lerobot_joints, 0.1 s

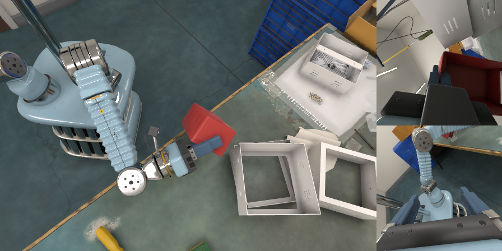R joints -4 8 18 82 39 99 118, 354 -35 220, -37 78 -50, 91 21 -35, 94. L joints -17 23 -52 87 -97 92 -18, 371 642 172, -49 86 14, -62 -23 -75, 7. Torso joints 255. Camera 562 566 680, -40 1 -92, -9 99 5
{"right_j1.pos": -4.0, "right_j2.pos": 7.7, "right_j3.pos": 17.5, "right_j4.pos": 81.9, "right_j5.pos": 39.4, "right_j6.pos": 98.9, "right_j7.pos": 117.6, "right_grip.pos": 100, "left_j1.pos": -16.9, "left_j2.pos": 22.8, "left_j3.pos": -51.6, "left_j4.pos": 87.3, "left_j5.pos": -97.5, "left_j6.pos": 91.8, "left_j7.pos": -17.9, "left_grip.pos": 7, "t1.pos": 255.4}

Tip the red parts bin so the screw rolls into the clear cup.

{"right_j1.pos": -3.9, "right_j2.pos": 7.7, "right_j3.pos": 17.5, "right_j4.pos": 81.9, "right_j5.pos": 39.5, "right_j6.pos": 98.9, "right_j7.pos": 117.6, "right_grip.pos": 100, "left_j1.pos": -17.0, "left_j2.pos": 22.8, "left_j3.pos": -51.7, "left_j4.pos": 87.5, "left_j5.pos": -97.6, "left_j6.pos": 92.0, "left_j7.pos": -18.0, "left_grip.pos": 0, "t1.pos": 255.4}
